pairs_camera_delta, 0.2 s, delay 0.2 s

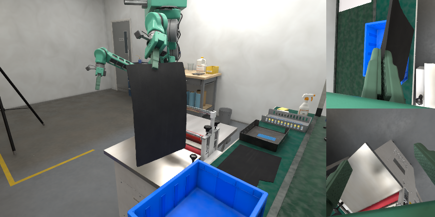R -469 -146 1323, -14 99 3, -38 -8 92, 104. L -33 -139 688, -2 92 -40, -44 36 82, 3. Base. Camera 1434, 0 -94 -33

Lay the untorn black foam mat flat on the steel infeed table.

R: position x=+0 y=+0 z=+0 rotation rx=-0.1 ry=+0.0 rz=+0.0 | L: position x=+0 y=+0 z=+0 rotation rx=-0.1 ry=-0.2 rz=-0.1 grip=-3 | base forward=-98 left=-78 turn_left=+7.6
